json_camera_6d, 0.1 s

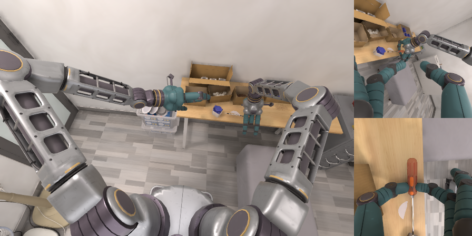R 537 0 1335, 21 53 82, -18 85 -50, 16, tips 0 -26 208, 37 124 233, 0 19 211, -37 123 233. L 133 -105 974, 90 -5 44, 44 -7 -90, 43, tips 0 37 231, 37 -164 207, 0 -34 234, -37 -164 207. Camera 1167, 0 -51 -86
{"right": {"position": [0.537, 0.000, 1.335], "rotation": [0.960, 0.046, -0.275, -0.183, 0.847, -0.499], "gripper": 0.016, "thumb": [0.000, -0.026, 0.208], "index": [0.037, 0.124, 0.233], "middle": [0.000, 0.019, 0.211], "ring": [-0.037, 0.123, 0.233]}, "left": {"position": [0.133, -0.105, 0.974], "rotation": [-0.073, -0.997, 0.040, 0.439, -0.068, -0.896], "gripper": 0.043, "thumb": [0.000, 0.037, 0.231], "index": [0.037, -0.164, 0.207], "middle": [0.000, -0.034, 0.234], "ring": [-0.037, -0.164, 0.207]}}

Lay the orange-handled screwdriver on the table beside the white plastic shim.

{"right": {"position": [0.538, 0.003, 1.339], "rotation": [0.960, 0.045, -0.275, -0.183, 0.848, -0.497], "gripper": 0.001, "thumb": [0.000, -0.021, 0.206], "index": [0.037, 0.124, 0.233], "middle": [0.000, 0.010, 0.206], "ring": [-0.037, 0.123, 0.233]}, "left": {"position": [0.133, -0.105, 0.974], "rotation": [-0.072, -0.997, 0.040, 0.439, -0.068, -0.896], "gripper": 0.043, "thumb": [0.000, 0.037, 0.231], "index": [0.037, -0.164, 0.207], "middle": [0.000, -0.035, 0.234], "ring": [-0.037, -0.163, 0.207]}}
